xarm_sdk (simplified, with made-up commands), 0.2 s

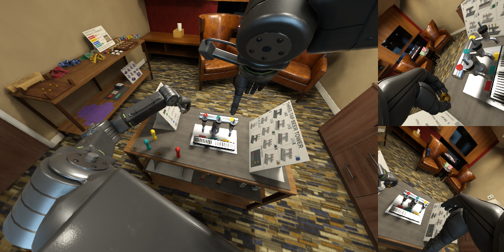R 409 56 570, 0 0 -100, 100 0 0, 81, tips 13 -10 103, 18 89 104, 3 90 105, -11 90 102, -24 88 86. L 576 321 271, 10 7 -99, -98 20 -8, 15, tips 12 -22 105, 20 -49 105, 5 -49 105, -8 -36 47, -18 -35 43. Base. Camera 121 40 773, 56 32 -77, 49 -87 0
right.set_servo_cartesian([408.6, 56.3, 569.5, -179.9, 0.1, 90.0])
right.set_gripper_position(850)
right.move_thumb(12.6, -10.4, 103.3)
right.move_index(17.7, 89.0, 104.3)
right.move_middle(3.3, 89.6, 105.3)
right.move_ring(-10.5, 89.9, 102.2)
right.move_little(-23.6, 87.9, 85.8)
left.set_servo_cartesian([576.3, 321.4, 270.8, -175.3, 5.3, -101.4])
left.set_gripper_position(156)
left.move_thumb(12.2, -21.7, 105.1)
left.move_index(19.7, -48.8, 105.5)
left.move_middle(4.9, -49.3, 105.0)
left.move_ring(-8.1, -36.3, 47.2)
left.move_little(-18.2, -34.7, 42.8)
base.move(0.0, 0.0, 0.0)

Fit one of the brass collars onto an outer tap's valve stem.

right.set_servo_cartesian([408.4, 56.1, 569.5, -179.9, 0.1, 90.0])
left.set_servo_cartesian([606.7, 257.0, 280.6, -178.5, 2.0, -109.1])
left.set_gripper_position(1)
left.move_thumb(13.5, -33.5, 102.3)
left.move_index(19.1, -43.6, 103.8)
left.move_middle(5.3, -44.4, 103.2)
left.move_ring(-8.2, -36.4, 47.2)
left.move_little(-17.8, -34.3, 43.6)
base.move(0.0, -0.1, 0.0)
